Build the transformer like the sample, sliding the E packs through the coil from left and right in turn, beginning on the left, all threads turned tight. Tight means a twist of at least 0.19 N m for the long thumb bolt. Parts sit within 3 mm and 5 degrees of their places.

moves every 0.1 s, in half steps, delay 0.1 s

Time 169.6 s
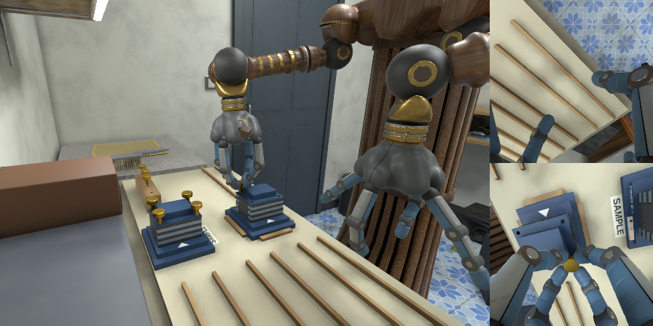C518 R500564418509600497431508572020t500480679i519500679m499519678r480499679e489496524 L565567359500600500587500549088t500554679i646500658m500446679r354500657e663468335

R503498507507576497500e502508498
R503498507504542499500
hold
hold
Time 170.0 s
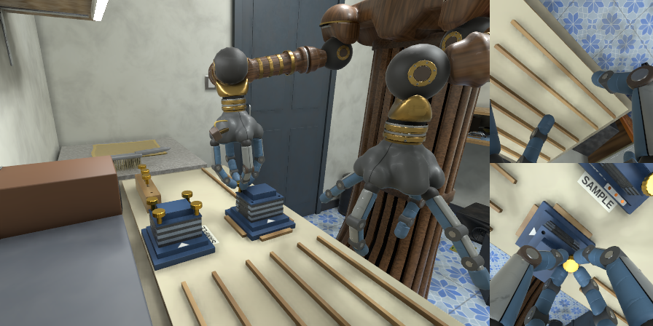C518 R500564418509600497462506592019t500480679i519500678m499519678r480499679e489497524 L565567359500600500587500549088t500554679i646500658m500446679r354500657e663468335

Rt499510495i488501494m499489495r513501494
Rt500504498i495501498m500495498r505500498
Rt500499500i501500500m500501500r499500500
Rt500499500
Rt500499500i501500500m500502500r498500500
Rt500499499i501501499m500502499r497500499
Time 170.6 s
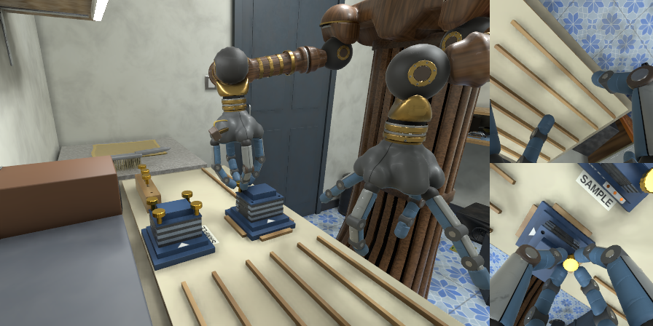C518 R500564418509600497461506592024t500477680i522499679m499521678r478499679e489497525 L565567359500600500587500549088t500554679i646500658m500446679r354500657e663468336

Rt500496499i504501499m500505500r495500500
Rt500492499i508501499m500507501r494501500
Rt500494499i508501500
Rt500497500i504500501
